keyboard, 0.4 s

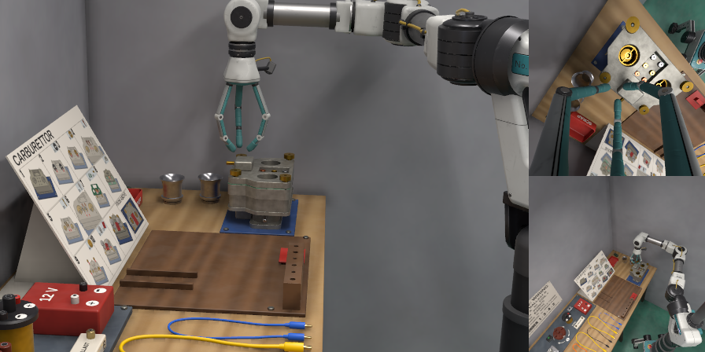R -43 492 1925, 0 100 0, 13 0 -99, 30, tips 0 -21 199, 19 9 199, -17 12 199. Base. Camera 644, 1 28 96, 100 -2 0

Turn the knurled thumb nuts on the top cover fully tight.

> a4 s44 q33 index 0 1 0 middle -1 -1 0
